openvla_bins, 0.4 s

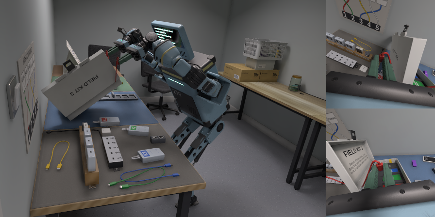R -322 -327 1521, -77 57 -29, -55 -36 76, 15. L -220 -243 1319, -77 57 -29, -54 -35 76, 11. Base. Camera 630, 9 -93 -35

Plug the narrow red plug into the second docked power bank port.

128 129 129 128 128 128 0 129 129 130 128 128 128 0 128 128 128
